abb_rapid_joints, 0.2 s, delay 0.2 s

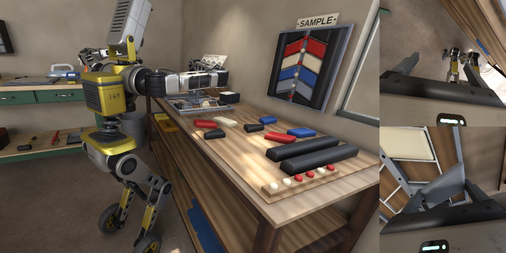R joints 94 30 -84 94 -85 101 99, 452 -118 88, -4 -5 -100, -57 -82 6, 99. L joints 146 75 -122 128 -66 100 -129, 302 296 158, 0 0 -100, 0 -100 0, 110. Torso joints 334. Base. Camera -452 -774 364, 73 56 -39, 61 -79 3
T_ROB_R: MoveAbsJ [93.8,30.2,-84.1,93.6,-85.4,101.2,98.6], vmax, fine, tool0;
T_ROB_R: g_MoveTo 98.6;
T_ROB_L: MoveAbsJ [145.9,74.8,-121.7,128.0,-65.6,99.8,-128.6], vmax, fine, tool0;
T_ROB_L: g_MoveTo 110.0;
Set_torso [333.5];
Set_base [0.0,0.0,0.0];

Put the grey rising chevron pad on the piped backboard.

T_ROB_R: MoveAbsJ [94.5,9.6,-85.3,71.0,-87.3,100.8,93.6], vmax, fine, tool0;
T_ROB_R: g_MoveTo 88.7;
T_ROB_L: MoveAbsJ [145.9,74.9,-121.7,128.0,-65.6,99.8,-128.7], vmax, fine, tool0;
Set_base [-0.2,0.0,0.0];
